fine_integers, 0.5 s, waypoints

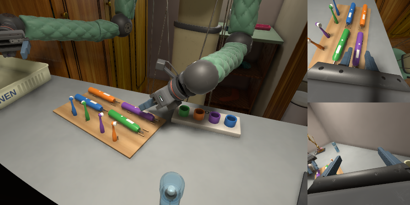R 837 -163 217, 55 83 -13, 83 -55 0, 110. L 598 163 61, 10 -73 -67, -99 -1 -14, 38. Camera 1000 456 419, -68 -45 -58, -57 82 3
83731,-16258,21688,-17500,-9430,-15299,11000,59752,16340,6059,17280,-18142,9030,3796

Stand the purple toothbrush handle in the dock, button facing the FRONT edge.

83726,-16242,21687,-17498,-9437,-15308,11000,60263,15109,2671,17322,-18183,9102,3796
